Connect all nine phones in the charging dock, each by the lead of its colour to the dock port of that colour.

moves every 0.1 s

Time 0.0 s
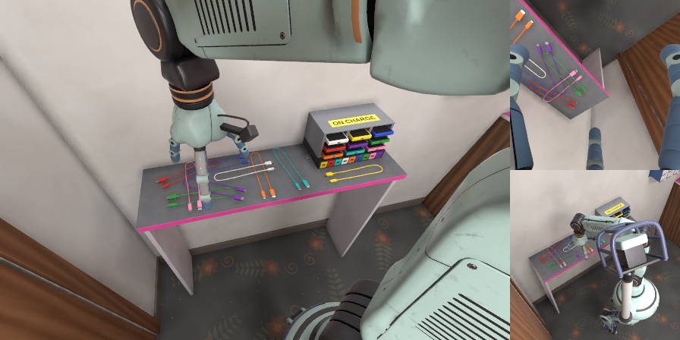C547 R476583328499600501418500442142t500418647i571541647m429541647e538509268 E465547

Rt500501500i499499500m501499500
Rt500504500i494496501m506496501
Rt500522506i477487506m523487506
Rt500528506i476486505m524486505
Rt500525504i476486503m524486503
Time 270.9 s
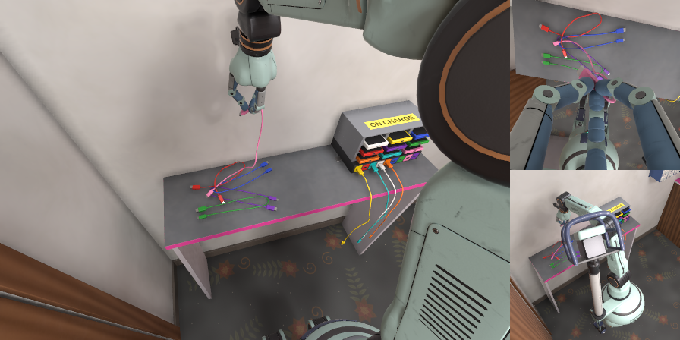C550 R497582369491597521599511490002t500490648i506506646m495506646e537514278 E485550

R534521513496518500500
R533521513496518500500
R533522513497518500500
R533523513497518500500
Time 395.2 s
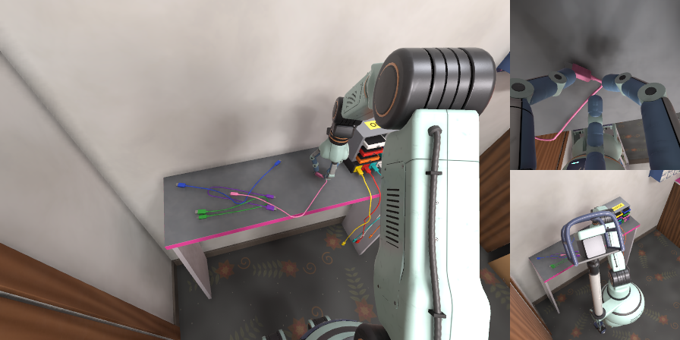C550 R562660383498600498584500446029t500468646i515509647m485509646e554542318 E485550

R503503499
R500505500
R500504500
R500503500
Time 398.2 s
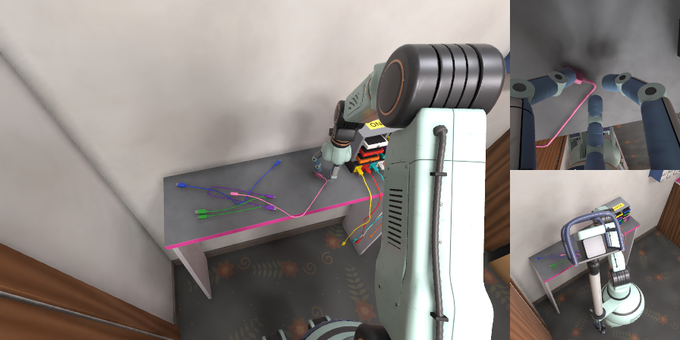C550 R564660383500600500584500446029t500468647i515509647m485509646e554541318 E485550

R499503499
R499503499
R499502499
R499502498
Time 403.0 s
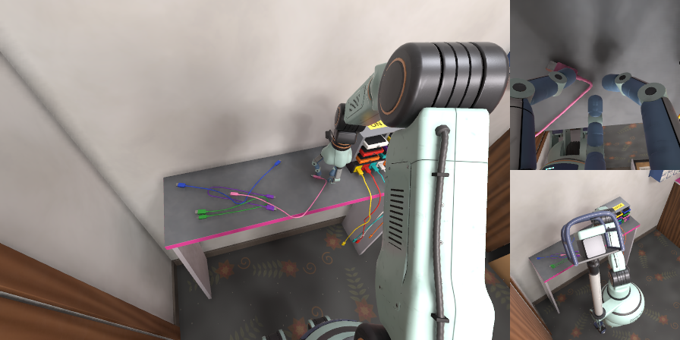C550 R564661381500600500592500461029t500468647i515509647m485509646e554541317 E485550

hold
R500501500
R499501499
R499501498
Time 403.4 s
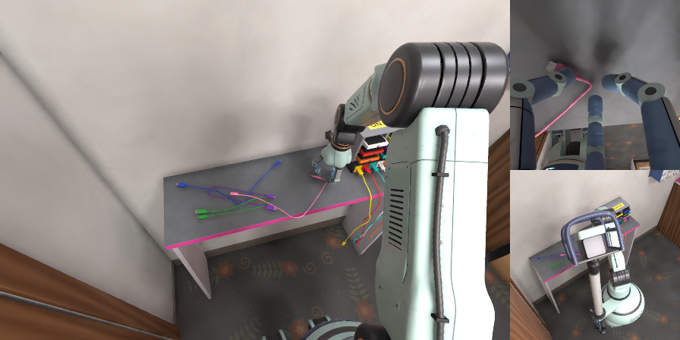C550 R564661380500600500592500461029t500468647i515509647m485509646e554541317 E485550

hold
R500500498
hold
hold
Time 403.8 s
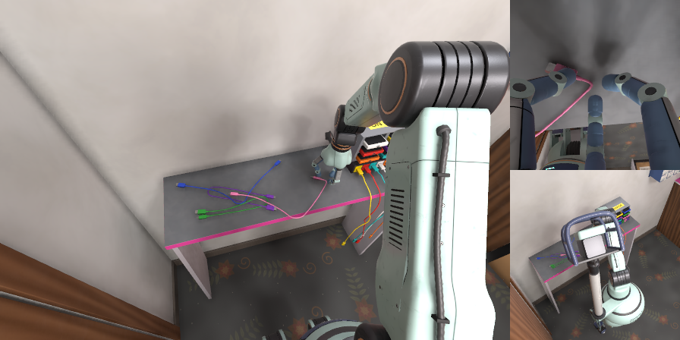C550 R564662380500600500592500461029t500468647i515509647m485509646e554540317 E485550

hold
R500496502
R500492504500498500500
R497490503500489500500
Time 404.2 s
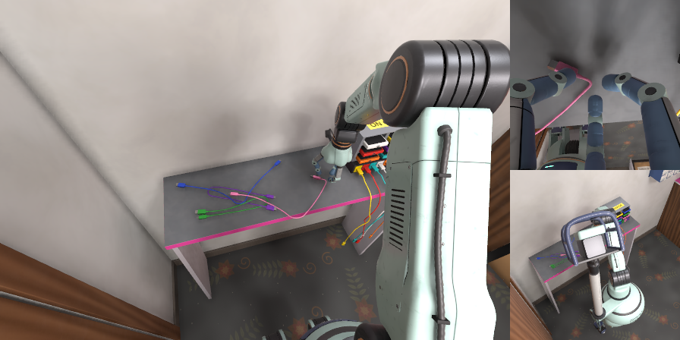C550 R564659381500600500593500464029t500468647i515509647m485509646e554540317 E485550

R494490502500478500500
R493494502500469500500
R493500503500464501500
R494502504500462501500
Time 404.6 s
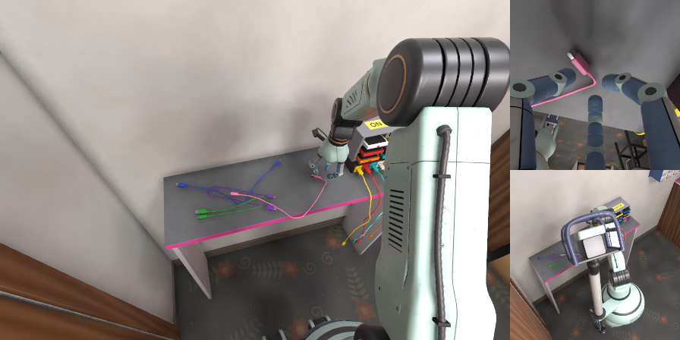C550 R561657382500600500599500512029t500468647i515509647m485509646e553539316 E485550

R494501504500461500500
R494501503500461500500
R494502503500462500500
R494502504500462501500
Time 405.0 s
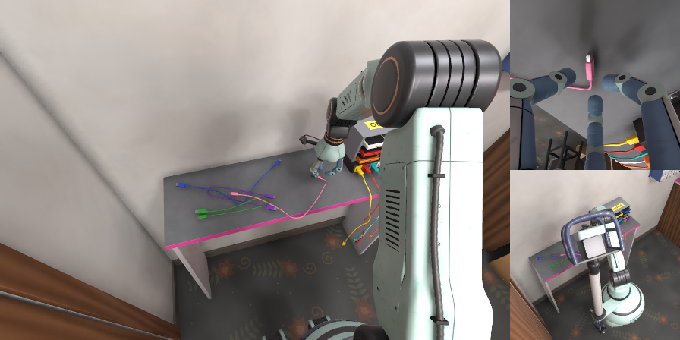C550 R558658383500600500576500565029t500468647i515509647m485509646e552540317 E485550

R495501504500461501500
R495501504500462500500
R495501504500465500500
R496501503500478500500
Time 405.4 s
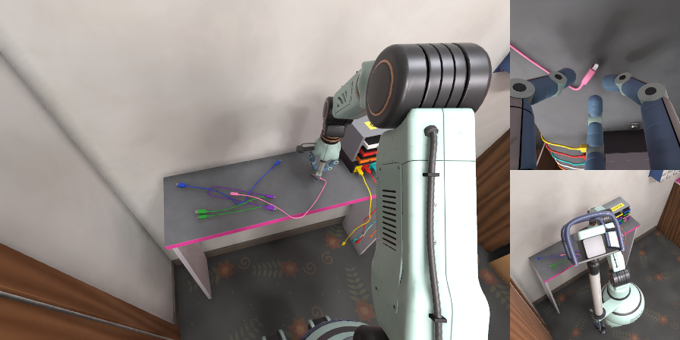C550 R556658385500600500532500595029t500468647i515509647m485509646e551541318 E485550

R499500501500492500500
R500500499
hold
hold
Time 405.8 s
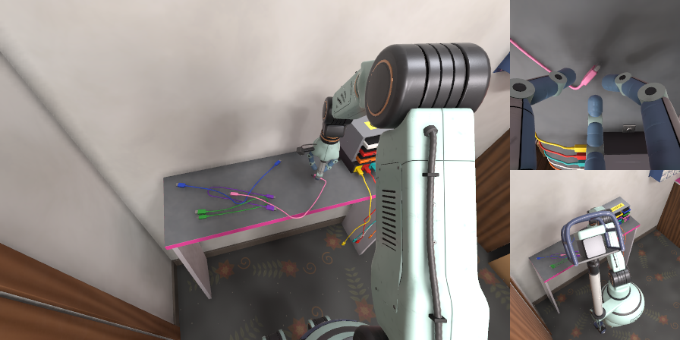C550 R556658385500600500529500596029t500468647i515509647m485509646e550541318 E485550

hold
hold
hold
R500506500500507500500
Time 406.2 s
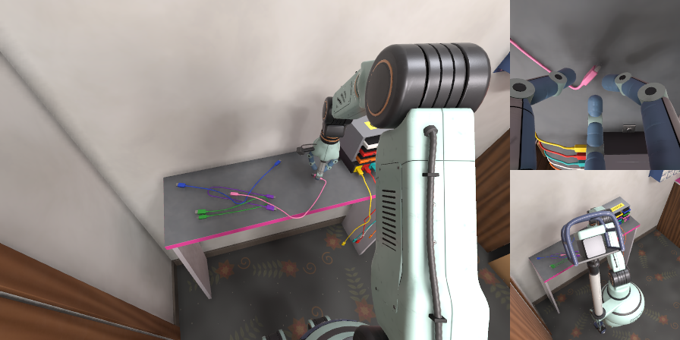C550 R556659385500600500531500595029t500468647i515509647m485509646e550541318 E485550

R500512499500512500500
R500513499500508500500
R500510500500503500500
R500508500
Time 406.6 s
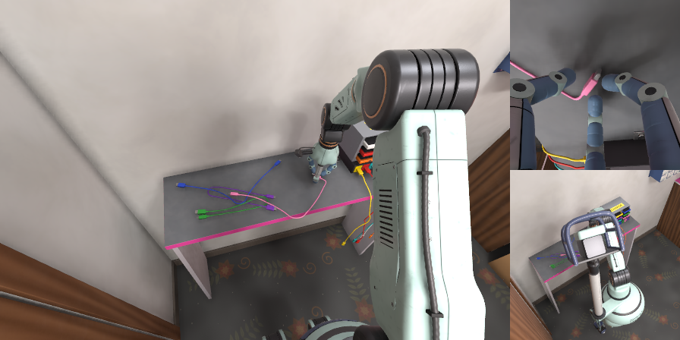C550 R556664385500600500541500591029t500468647i515509647m485509646e550544320 E485550

R500506500
hold
hold
hold
Rt500513501i494496500m506496501
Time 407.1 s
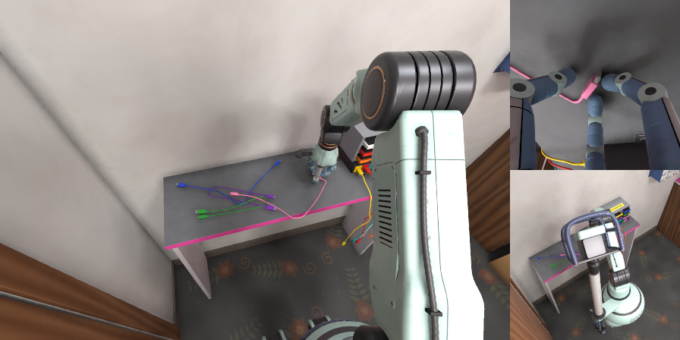C550 R556665385500600500541500591028t500468647i515509647m485509646e551544321 E485550

hold
Rt500514499
Rm503498499
hold
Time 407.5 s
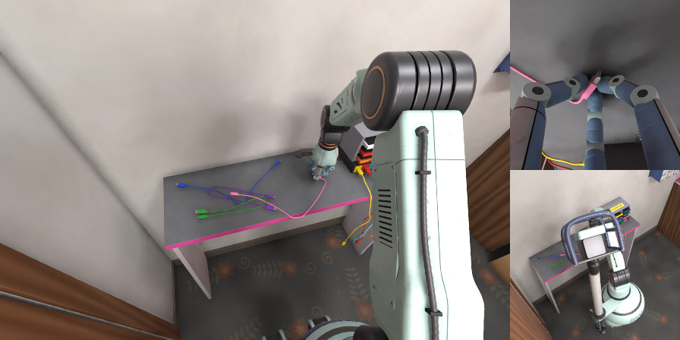C550 R556665385500600500541500591010t500483647i510505647m491505647e551544321 E485550

Rt500503499i499499500
Rt500504499i498499499m501499499
Rt500505499i497498499m502498499
Rt500505499i496498499
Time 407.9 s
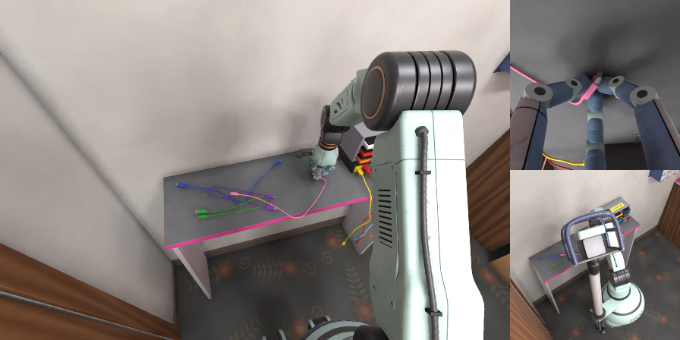C550 R556665385500600500541500591008t500485647i509506647m491506647e551544321 E485550

Ri496497499m502497499
Rt500504498i497496498m503496498
Rt500504497i498495498
Rt500508497i499494497m503496498
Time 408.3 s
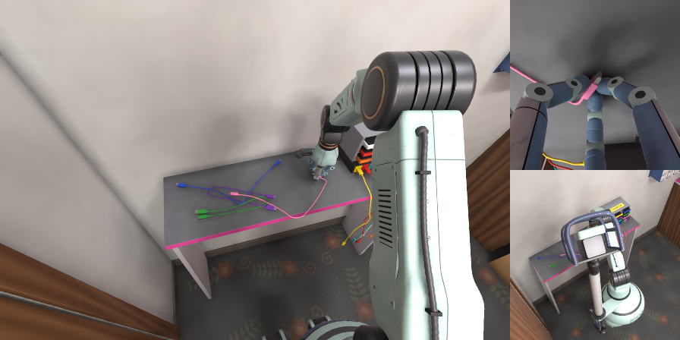C550 R556665385500600500541500591007t500485647i508505647m491505647e551544321 E485550

Rt500512497m503496498
Rt500515496i500495497
Rt500517494m503495497
Rt500517493m502493498
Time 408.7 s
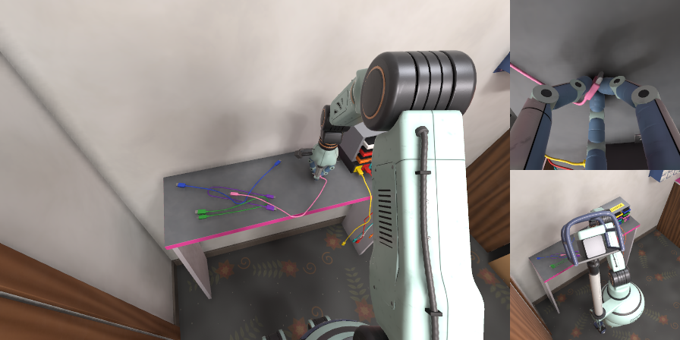C550 R556665385500600500541500591007t500489648i509507646m492508647e551544321 E485550

Rt500516491i499491498m501490497
hold
hold
hold
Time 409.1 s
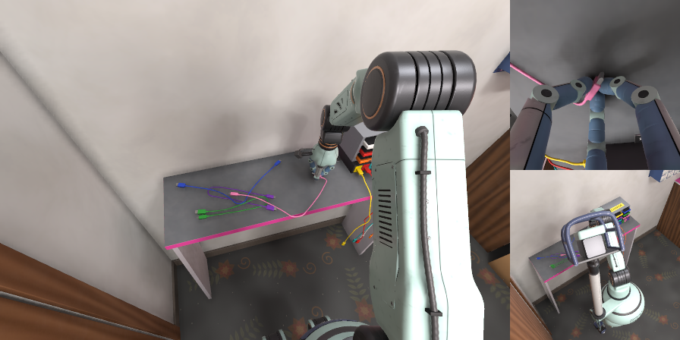C550 R556665385500600500541500591006t500489647i509507647m492508647e551544321 E485550

hold
R499487499501500500500
R498472498502501500500
R493462495504504500500
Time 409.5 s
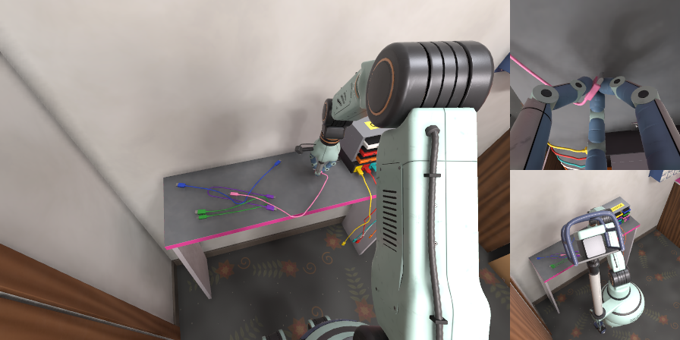C550 R555657384500600502542498591006t500489647i509507647m492508647e550540317 E485550

R488459491506506500500
R484457490508507501500
R482458489508507501500
R478459488508507502500
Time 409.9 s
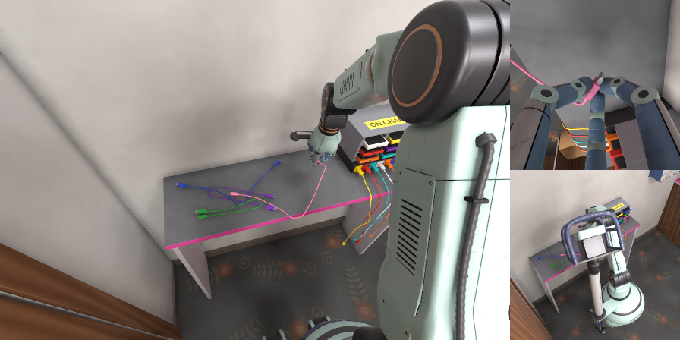C550 R548638380500599515551488585006t500489647i509507647m492508647e547527303 E485550

R475462488508507503500
R472463489509507504500
R472465489509507504500
R471466489509507505500
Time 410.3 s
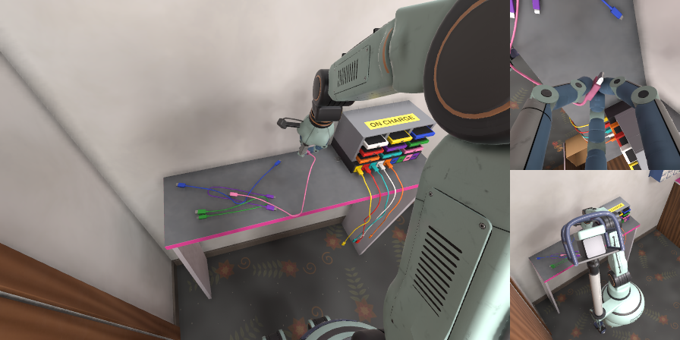C550 R535622375496596528561479577006t500489647i509507647m492508647e544517286 E485550

R469466489509507507500
R469466489509507508500
R470467489509507508500
R469467490509506509500
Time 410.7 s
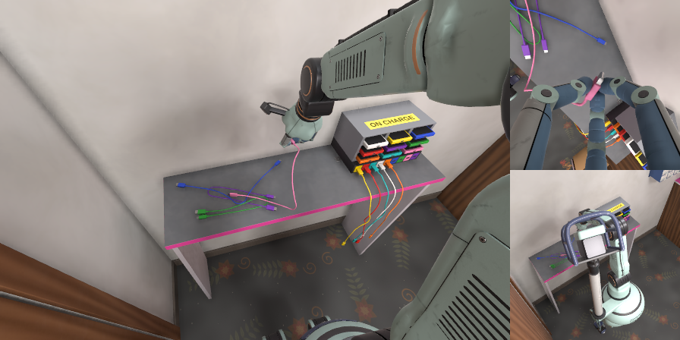C550 R522607370489590543571477566006t500489647i509507647m492508647e544511270 E485550

R469466490509505510500
R470466491509505511500
R470465491508505512500
R470464493508504512500
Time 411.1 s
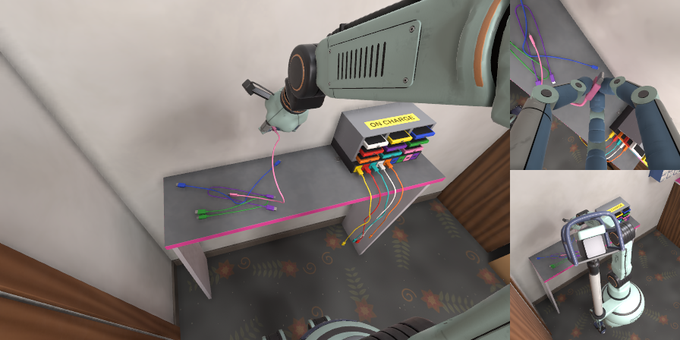C550 R508591366479581555580482558006t500489647i509507647m492508647e546509257 E485550

R471465494508504512500
R472464495507503513500
R473463495507502513500
R475462496507502513500
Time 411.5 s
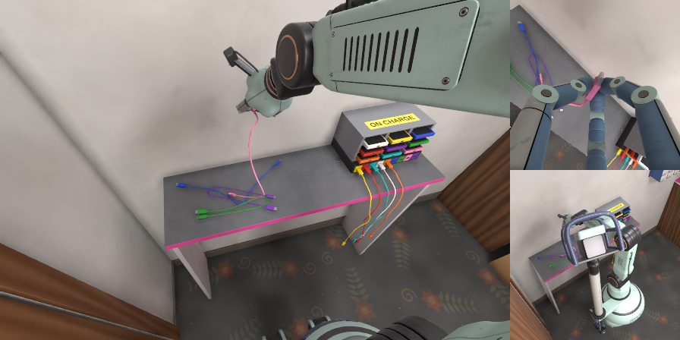C550 R496575364467569565585491552006t500489647i509507647m492508647e550508249 E485550

R477460497507502512500
R483458498506502511500
R488456499505501509500
R494459499503501505500
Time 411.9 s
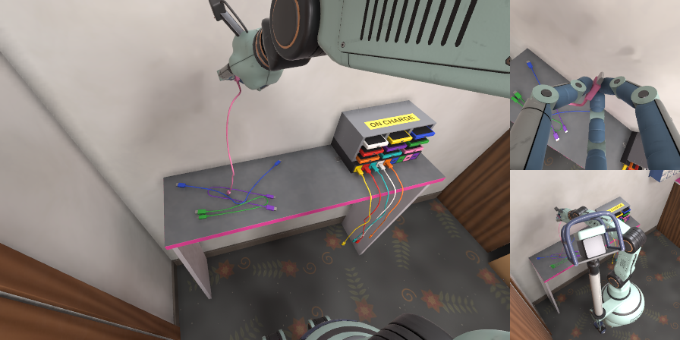C550 R489556363460558571587500550006t500489647i509507647m492508647e553508244 E485550

R498466500
R500480500
R500494500
hold
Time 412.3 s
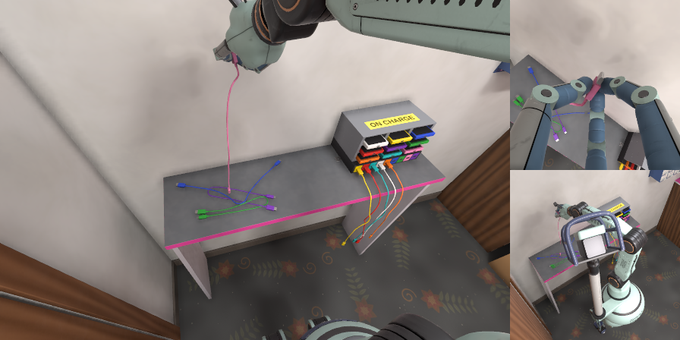C550 R489549363460558571587500549006t500489647i509507647m492508647e554508242 E485550

hold
hold
hold
hold
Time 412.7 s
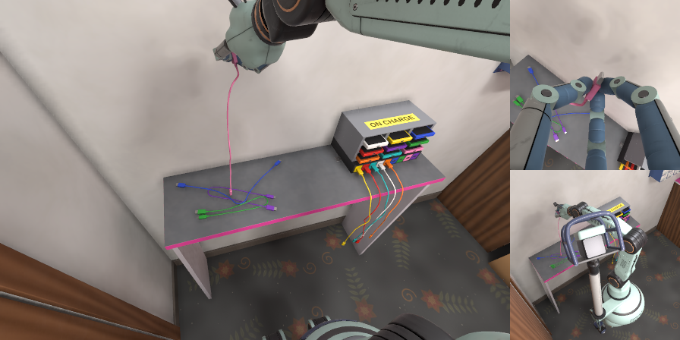C550 R489549363460558571587500549006t500489647i509507647m492508647e554508242 E485550

hold
hold
hold
hold
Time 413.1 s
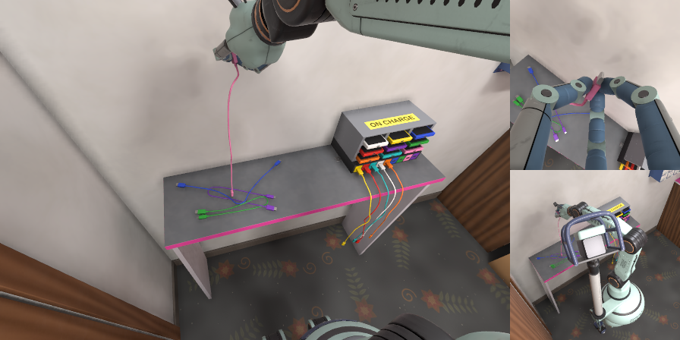C550 R489549363460558571587500549006t500489647i509507647m492508647e554508242 E485550

hold
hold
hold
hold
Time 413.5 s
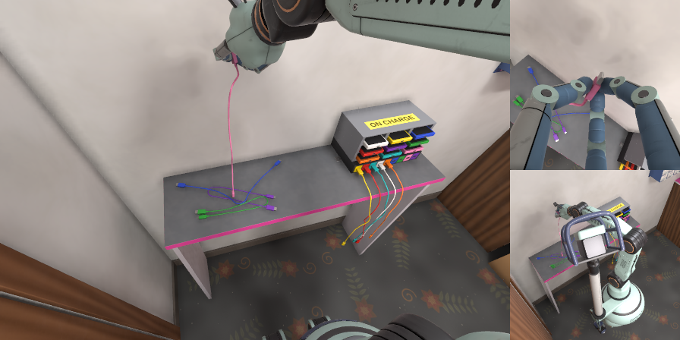C550 R489549363460558571587500549006t500489647i509507647m492508647e554508242 E485550

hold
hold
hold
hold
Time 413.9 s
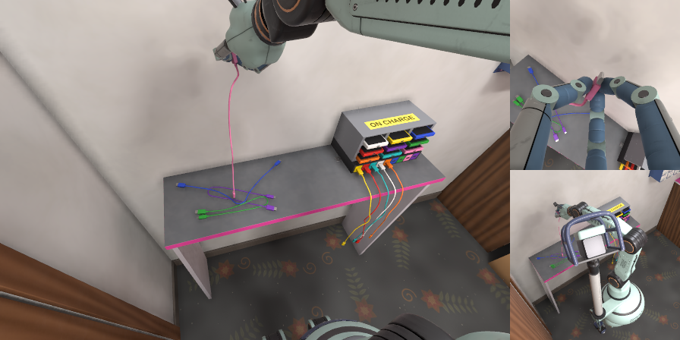C550 R489549363460558571587500549006t500489647i509507647m492508647e554508242 E485550

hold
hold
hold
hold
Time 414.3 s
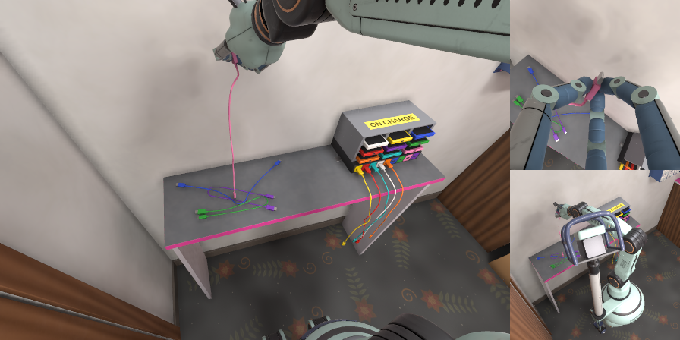C550 R489549363460558571587500549006t500489647i509507647m492508647e554508242 E485550

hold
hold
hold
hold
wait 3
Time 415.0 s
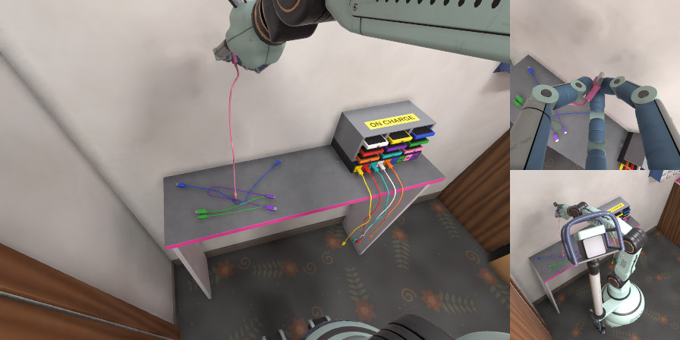C550 R489549363460558571587500549006t500489647i509507647m492508647e554508242 E485550

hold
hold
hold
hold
R499498502498502506500
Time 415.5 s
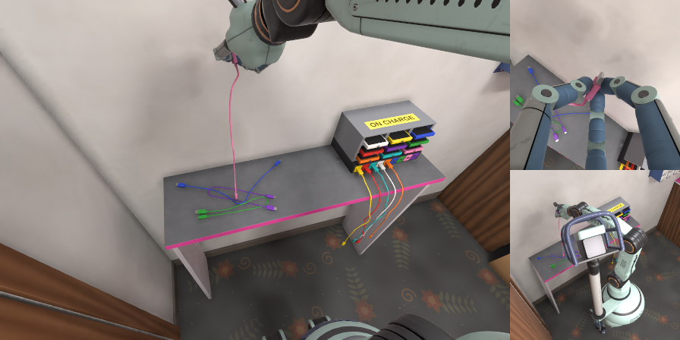C550 R489549363460558571587500549006t500489647i509507647m492508647e554508242 E485550

R497495504496504511500
R496494504495505512500
R497495504495505512500
R497495503495505513500
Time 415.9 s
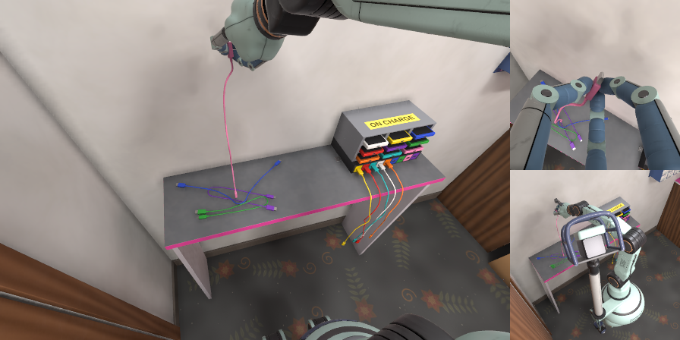C550 R487546365455555570588518543006t500489647i509507647m492508647e553508243 E485550

R497495503495505513500
R497495503495504513500
R496495504495504513500
R494496505494505513500
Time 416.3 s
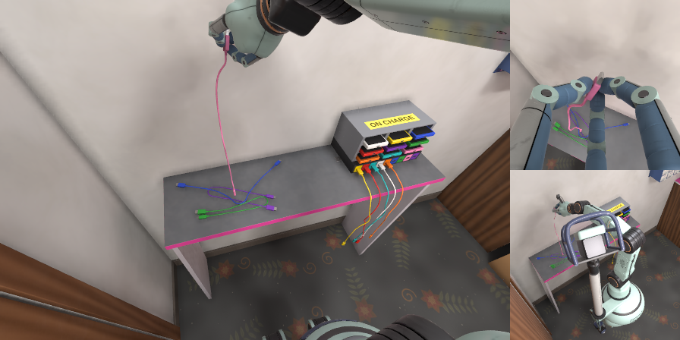C550 R486544366449551569585539535006t500489647i509507647m492508647e552508244 E485550

R492498506493505513500
R491500507494504513500
R492500507494504513500
R492500506493504513500
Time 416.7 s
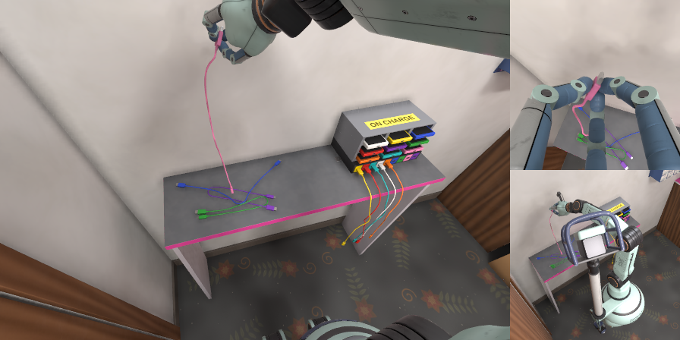C550 R482543369443547568578558524006t500489647i509507647m492508647e551508247 E485550

R491499506493504513500
R491499506494505513500
R491500507493505512500
R491501507491503509500
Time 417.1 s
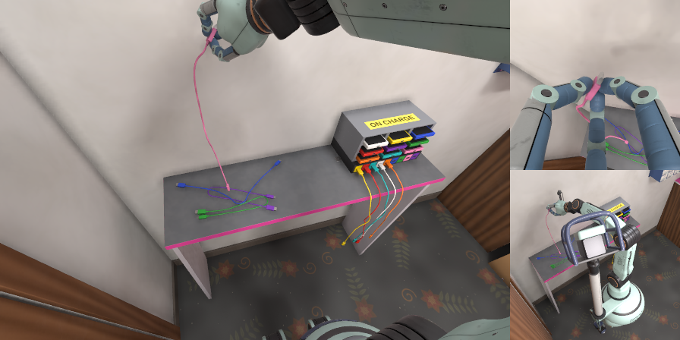C550 R478543372439543567566574512006t500489647i509507647m492508647e549508251 E485550

R490501507490502505500
R490502508488502503500
R490503508488502502500
R491503508488502502500
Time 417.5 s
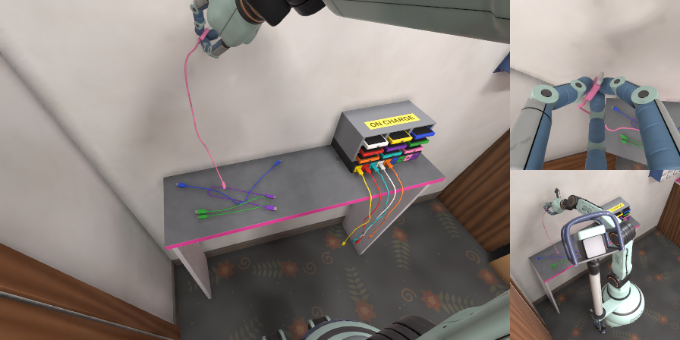C550 R473544375439551560562579497006t500489647i509507647m492508647e546509258 E485550

R491502507488502502500
R491503506488503501500
R491504505488504499500
R492504504488504498500
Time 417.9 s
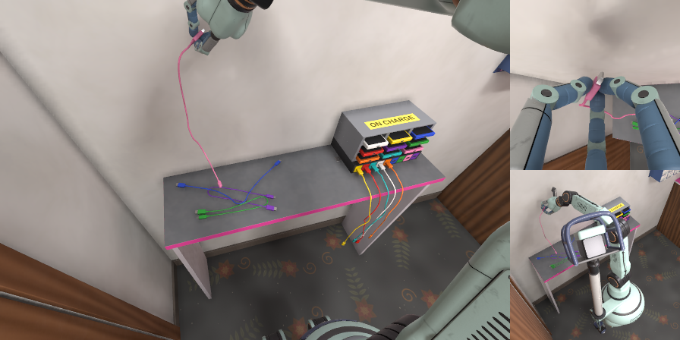C550 R470546377441561553560577479006t500489647i509507647m492508647e543510266 E485550

R493503505488505498500
R493503505487505498500
R493504504488504497500
R496503503493502498500
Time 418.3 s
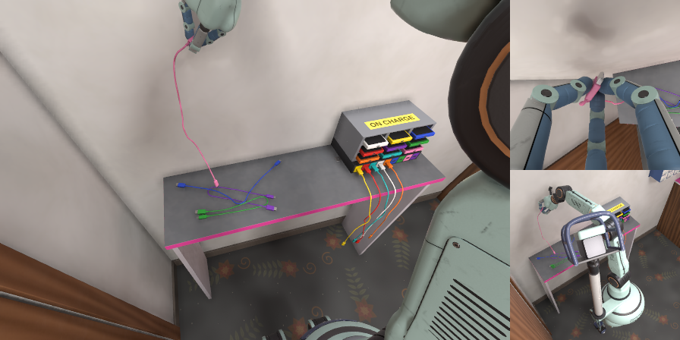C550 R467548379447572544561569461006t500489647i509507647m492508647e538513274 E485550

R499501501498501500500
hold
hold
hold
